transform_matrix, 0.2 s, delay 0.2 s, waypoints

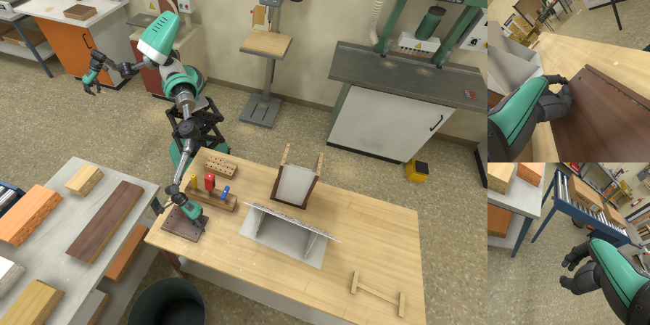R 537 -82 225, 4 0 -100, 95 31 3, 16, tips 15 31 125, 24 62 126, 6 62 125, -10 40 66, -21 39 59. L 267 891 2, -8 15 -99, 48 -86 -17, 0, tips 33 -78 95, 29 -111 121, 6 -40 64, -10 -37 58, -22 -38 55. Base. Camera 312 1447 1209, -29 -53 -80, -89 45 3
right matrix: -0.313 0.949 0.036 0.537 0.950 0.313 -0.002 -0.082 -0.013 0.034 -0.999 0.225; gripper: 0.016; thumb: 0.015 0.031 0.125; index: 0.024 0.062 0.126; middle: 0.006 0.062 0.125; ring: -0.010 0.040 0.066; little: -0.021 0.039 0.059
left matrix: 0.873 0.482 -0.081 0.267 0.488 -0.860 0.146 0.891 0.001 -0.167 -0.986 0.002; gripper: 0.000; thumb: 0.033 -0.078 0.095; index: 0.029 -0.111 0.121; middle: 0.006 -0.040 0.064; ring: -0.010 -0.037 0.058; little: -0.022 -0.038 0.055
base: 0.000 0.000 0.000

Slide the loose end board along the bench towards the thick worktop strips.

right matrix: -0.314 0.949 0.036 0.538 0.949 0.314 -0.002 -0.083 -0.014 0.033 -0.999 0.225; thumb: 0.015 0.031 0.124; little: -0.021 0.039 0.060
left matrix: 0.873 0.480 -0.084 0.277 0.488 -0.861 0.144 0.878 -0.003 -0.166 -0.986 0.002; thumb: 0.032 -0.078 0.095; little: -0.021 -0.038 0.055
